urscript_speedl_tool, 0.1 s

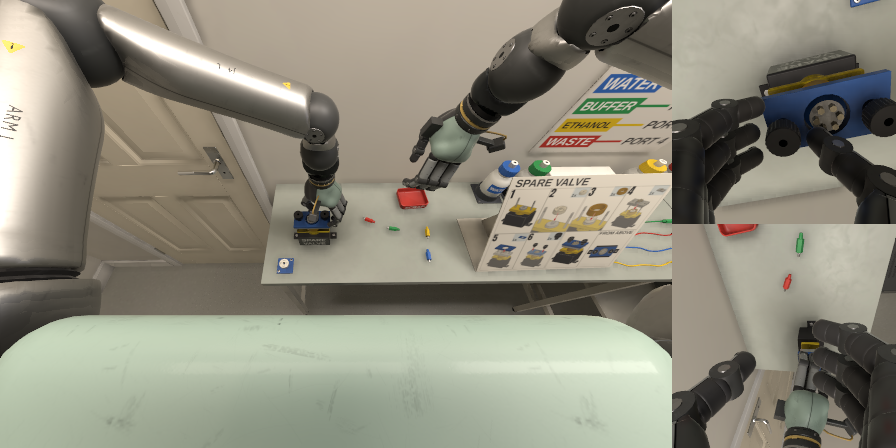R 175 364 345, -24 95 20, -3 19 -98, 44, tips 0 -32 145, 23 30 146, 0 30 146, -23 30 146. L -33 541 340, -1 100 0, -96 0 29, 36, tips 0 27 145, 23 -23 146, 0 -26 146, -23 -23 146. Base. Head 0 60. Camera 678, 0 87 50, 100 0 0

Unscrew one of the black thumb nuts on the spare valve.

speedl(in_tool([0.000, 0.000, 0.000, 0.00, 0.00, 0.00]), a=5) # right
rq_move(164) # right
set_thumb([0.000, 0.000, 0.000]) # right
set_index([0.000, 0.000, 0.000]) # right
set_middle([0.000, 0.000, 0.000]) # right
set_ring([0.000, 0.000, 0.000]) # right
speedl(in_tool([0.000, 0.000, 0.000, 0.00, 0.04, 2.07]), a=5) # left
rq_move(184) # left
set_thumb([0.000, 0.000, 0.000]) # left
set_index([0.000, 0.000, 0.000]) # left
set_middle([0.000, 0.009, 0.002]) # left
set_ring([0.000, 0.000, 0.000]) # left
set_base([0.000, 0.000, 0.00])
set_head([0.00, 0.00])
